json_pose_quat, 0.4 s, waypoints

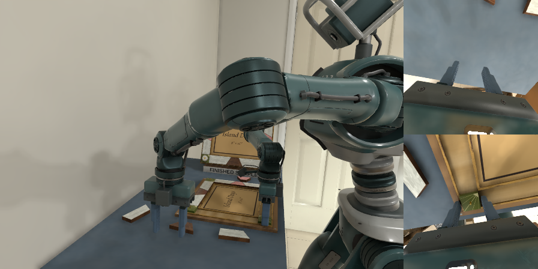R 241 -8 26, -1 0 -100, 0 -100 0, 48. L 461 253 85, 0 0 -100, -100 0 0, 54. Base. Camera 237 835 430, 25 -95 -18, -97 -26 4
{"right": {"position": [0.241, -0.008, 0.026], "rotation": [0.002, -1.000, 0.000, 0.003], "gripper": 0.048}, "left": {"position": [0.461, 0.253, 0.085], "rotation": [0.000, -0.706, 0.708, 0.000], "gripper": 0.054}, "base": [0.000, 0.000, 0.000]}

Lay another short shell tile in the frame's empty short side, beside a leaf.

{"right": {"position": [0.244, -0.006, 0.045]}, "left": {"rotation": [0.001, -0.706, 0.708, 0.000]}}
